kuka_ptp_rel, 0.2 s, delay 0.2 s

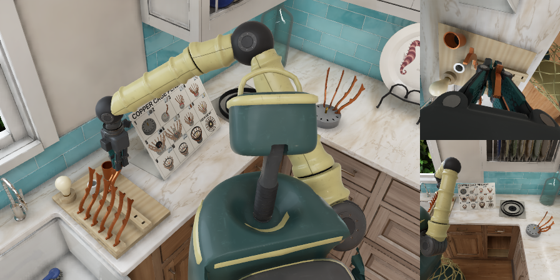R joints 137 -12 59 95 -37 -56 132, 548 319 190, 0 1 -100, -83 -56 0, 5. Torso joints 674. Base. Camera -445 257 1143, 72 -19 -66, -24 -97 1

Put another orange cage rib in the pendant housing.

PTP_REL {A1 0.17, A2 0.27, A3 -0.16, A4 0.41, A5 0.04, A6 0.20, A7 0.14}
GRIP(0.0)
